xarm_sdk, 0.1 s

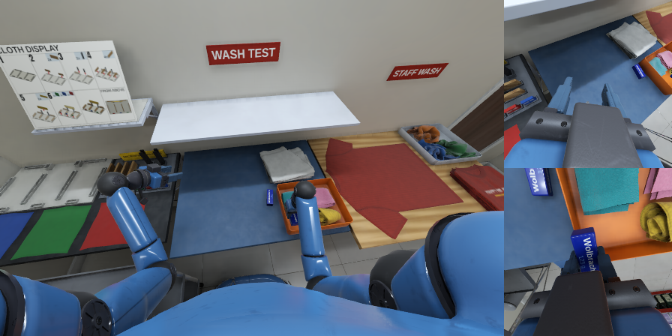R 402 -236 902, 0 1 -100, 2 -100 -1, 36. L 565 278 1095, 61 -48 -62, -62 -79 0, 58. Base. Head -6 52. Camera 105 -8 1671, 61 -7 -79, -11 -99 0
right.set_servo_cartesian([402.1, -236.3, 901.7, -179.6, 0.2, 1.2])
right.set_gripper_position(323)
left.set_servo_cartesian([565.1, 278.2, 1095.3, 179.8, -51.4, -38.0])
left.set_gripper_position(524)
base.move(0.0, 0.0, 0.0)
head.move(-6.1, 51.9)

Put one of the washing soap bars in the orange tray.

right.set_servo_cartesian([402.7, -269.4, 900.4, -179.9, 0.2, 1.2])
right.set_gripper_position(294)
left.set_servo_cartesian([565.0, 278.4, 1095.3, 179.8, -51.4, -38.0])
base.move(0.0, 0.2, 0.0)
head.move(-6.0, 52.0)
